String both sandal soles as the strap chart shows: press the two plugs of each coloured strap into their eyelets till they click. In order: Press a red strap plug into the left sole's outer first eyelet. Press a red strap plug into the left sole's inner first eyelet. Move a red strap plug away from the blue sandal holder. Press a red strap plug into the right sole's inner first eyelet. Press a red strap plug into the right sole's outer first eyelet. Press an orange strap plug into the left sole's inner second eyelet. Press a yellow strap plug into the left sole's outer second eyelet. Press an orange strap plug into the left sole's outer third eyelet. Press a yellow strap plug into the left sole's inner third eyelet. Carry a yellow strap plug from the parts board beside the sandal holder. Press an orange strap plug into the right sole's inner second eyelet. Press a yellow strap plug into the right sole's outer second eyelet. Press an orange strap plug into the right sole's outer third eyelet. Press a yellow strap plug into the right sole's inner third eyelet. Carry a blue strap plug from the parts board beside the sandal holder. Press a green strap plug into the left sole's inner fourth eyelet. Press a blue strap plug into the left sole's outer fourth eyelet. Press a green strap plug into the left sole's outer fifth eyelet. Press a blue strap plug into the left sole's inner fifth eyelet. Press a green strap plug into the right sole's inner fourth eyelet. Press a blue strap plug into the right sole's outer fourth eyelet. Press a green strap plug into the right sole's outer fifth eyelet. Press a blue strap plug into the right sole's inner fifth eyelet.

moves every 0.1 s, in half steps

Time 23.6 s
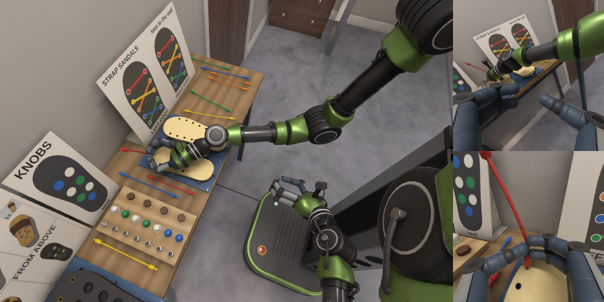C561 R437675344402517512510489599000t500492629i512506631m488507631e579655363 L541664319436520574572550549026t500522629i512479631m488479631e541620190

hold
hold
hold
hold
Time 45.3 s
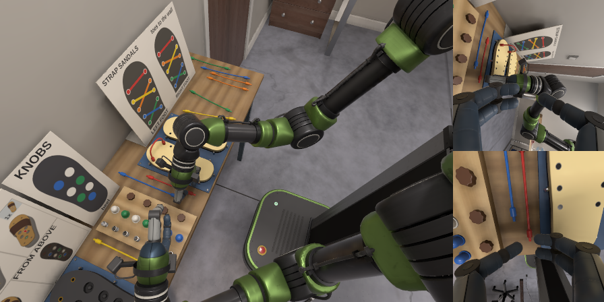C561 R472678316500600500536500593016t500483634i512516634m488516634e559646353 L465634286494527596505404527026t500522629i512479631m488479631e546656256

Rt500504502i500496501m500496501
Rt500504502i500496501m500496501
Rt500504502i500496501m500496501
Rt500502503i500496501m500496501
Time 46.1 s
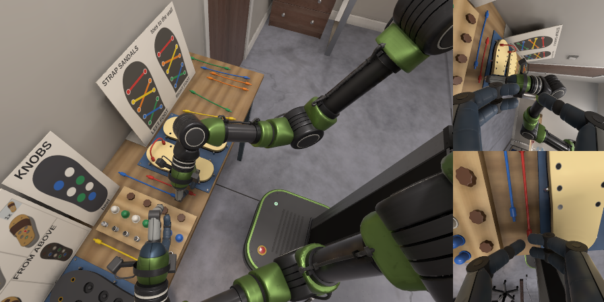C561 R472678316500600500536500593004t500487640i512508636m488508636e559646353 L465634286494527596505404527026t500522629i512479631m488479631e546656256

R503474501t500495503i500500502
R501454502t500495503i500501502m500501502
R501456502i500502502m500502502
Ri500502503m500502503
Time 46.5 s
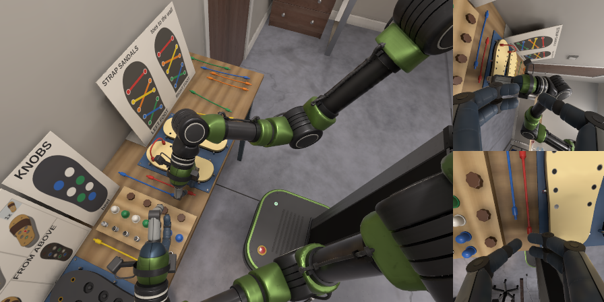C561 R472672316500600500536500593010t500480645i512508639m488508639e558645353 L465634286494527596505404527026t500522629i512479631m488479631e546656256

Rt500499501i500502503
Ri500502502m500502502
Ri500503502m500503502
Ri500503502m500503502
Rt500492502i500511505m500511505
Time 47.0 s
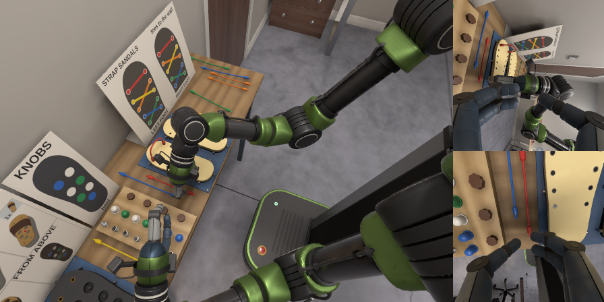C561 R472672316500600500536500593016t500479646i512512643m488512643e557645353 L465634286494527596505404527026t500522629i512479631m488479631e546656256

Rt500476505i500529509m500526508
Rt500457503i500544507m500546507
Rt500456498i500552499m500548501
Ri500538495m500535497
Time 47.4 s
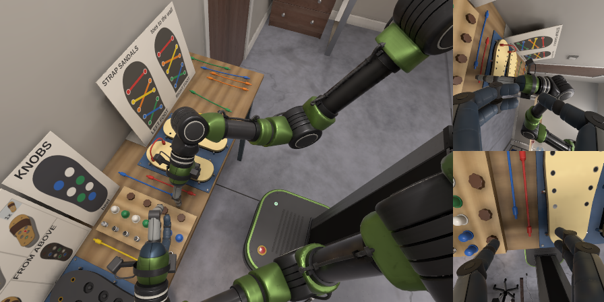C561 R472672316500600500536500593105t500436649i512559650m488557650e557645353 L465634286494527596505404527026t500522629i512479631m488479631e546656256

Rt500483495i500522495m500523495
Rt500492498
hold
Rt500504500i500496500m500496500
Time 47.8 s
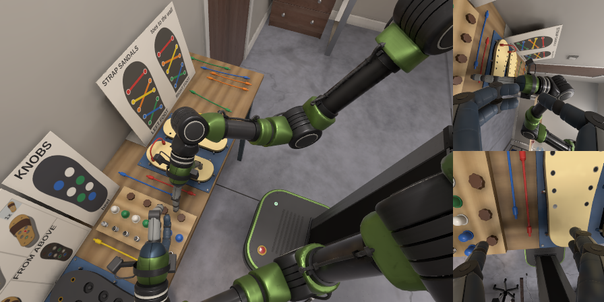C561 R472672316500600500536500593126t500425646i512573647m488573647e557645353 L465634286494527596505404527026t500522629i512479631m488479631e546656256

Rt500512500i500488500m500488500
Rm500488500
Rt500510499i500490499m500490499
Rt500511499i500490499m500490499
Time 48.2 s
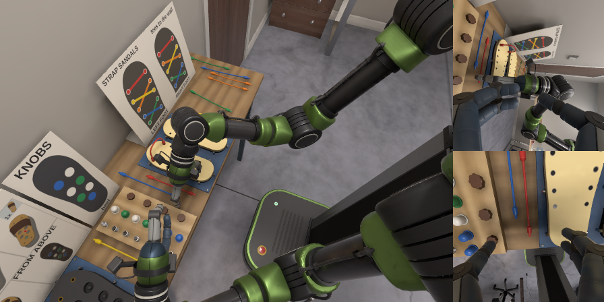C561 R472672316500600500536500593104t500438646i512560647m488559647e557645353 L465634286494527596505404527026t500522629i512479631m488479631e546656256

Rt500511500i500489500m500489500
Rt500512500i500488500m500488500
Rt500513500i500487500m500487500
Rt500512500i500488500m500488500
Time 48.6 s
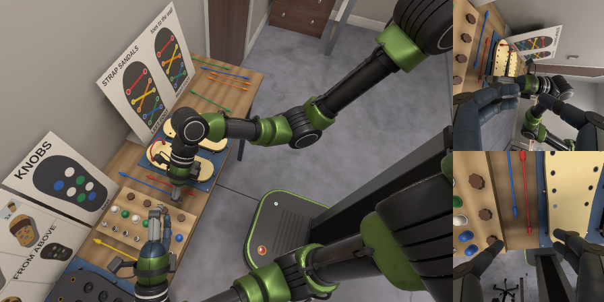C561 R472672316500600500536500593075t500453645i512545646m488545646e557645353 L465634286494527596505404527026t500522629i512479631m488479631e546656256

Rt500512500i500488500m500488500
Rt500512500i500488500m500488500
Rt500512500i500488500m500488500
Rt500512500i500488500m500488500
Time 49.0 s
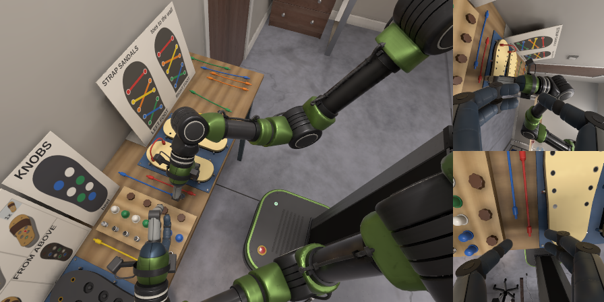C561 R472672316500600500536500593048t500467646i512532647m488531647e557645353 L465634286494527596505404527026t500522629i512479631m488479631e546656256

Rt500512500i500488500m500488500
Rt500511500i500488500m500489500
Rt500504499i500497499m500497499
Rt500503500i500498500m500498500
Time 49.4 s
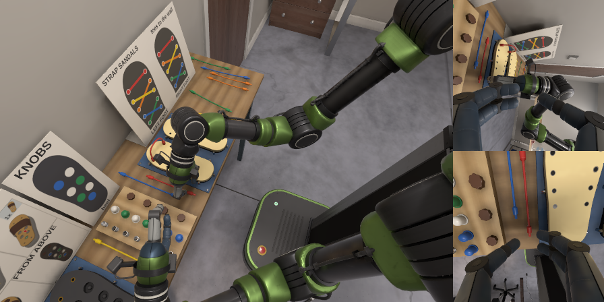C561 R472672316500600500536500593027t500478645i512521646m488521646e557645353 L465634286494527596505404527026t500522629i512479631m488479631e546656256

Rt500503499i500498499m500498499
Rt500509498i500493499m500493499
Rt500501500i500499500m500499500
Rt500505498i500496499m500496499
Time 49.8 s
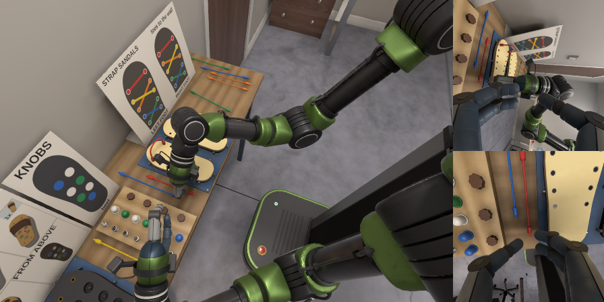C561 R472672316500600500536500593019t500482644i512518646m488518646e557645353 L465634286494527596505404527026t500522629i512479631m488479631e546656256

Rt500497501i500502501m500502501
Rt500498501i500500501m500500501
Ri500501501m500501501
hold
R503500501
hold
hold
hold
R503500501
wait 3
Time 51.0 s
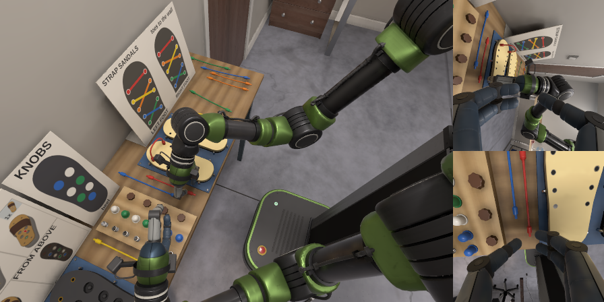C561 R472672316500600500536500593021t500481645i512519647m488519647e558645353 L465634286494527596505404527026t500522629i512479631m488479631e546656256

R501500502
hold
hold
R503500501
hold
hold
R503500501
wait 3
R504500502
hold
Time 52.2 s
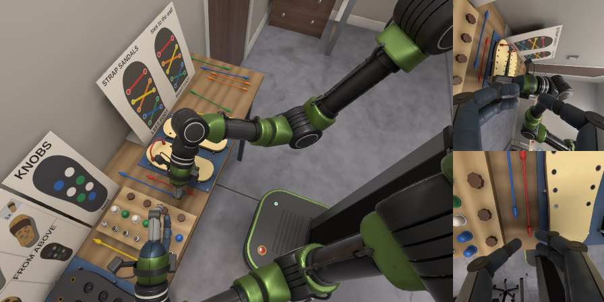C561 R472673316500600500536500593021t500481645i512519647m488519647e558645353 L465634286494527596505404527026t500522629i512479631m488479631e546656256

R503504501
R501506502
R501510502
R503510501
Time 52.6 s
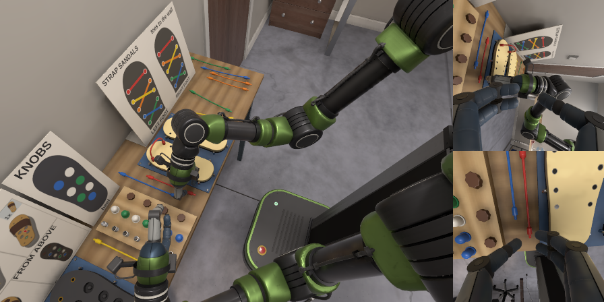C561 R472674316500600500536500593021t500481645i512519647m488519647e558645353 L465634286494527596505404527026t500522629i512479631m488479631e546656256

R503512501
R503510501
R503510501
R503510501
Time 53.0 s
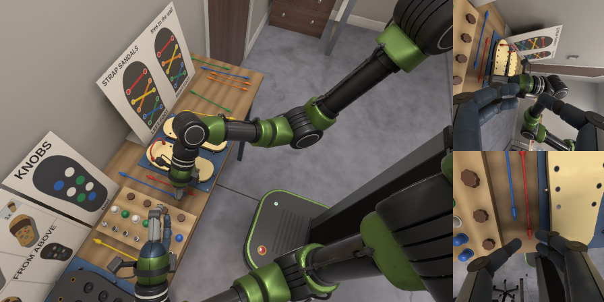C561 R472676316500600500536500593021t500481645i512519647m488519647e559646353 L465634286494527596505404527026t500522629i512479631m488479631e546656256

R503510501
R501510502
R502510503
R504510502
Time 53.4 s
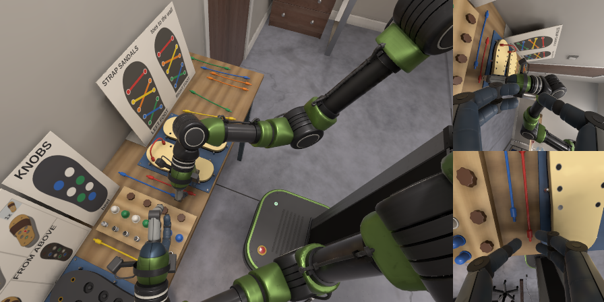C561 R472678316500600500536500593021t500481645i512519647m488519647e559646353 L465634286494527596505404527026t500522629i512479631m488479631e546656256

hold
R503504501
hold
hold
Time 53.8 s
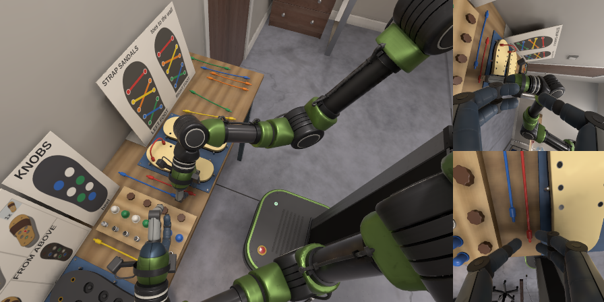C561 R472679316500600500536500593021t500481645i512519647m488519647e559646353 L465634286494527596505404527026t500522629i512479631m488479631e546656256

hold
R505512497498502501500
R507526493
R508538494
R505538497
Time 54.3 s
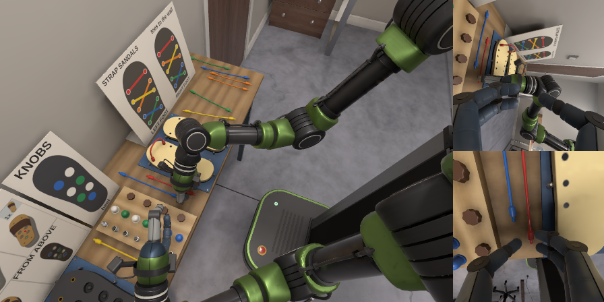C561 R473682315500600500537500593021t500481645i512519647m488519647e561647353 L465634286494527596505404527026t500522629i512479631m488479631e546656256

R503530501
R503522501
R503512501
R503508501
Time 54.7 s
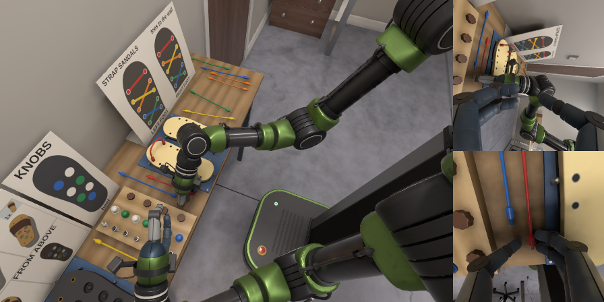C561 R473687315500600500537500593021t500481645i512519647m488519647e562647353 L465634286494527596505404527026t500522629i512479631m488479631e546656256

hold
hold
Rt500504500i500496500m500496500
Ri500495500m500495500
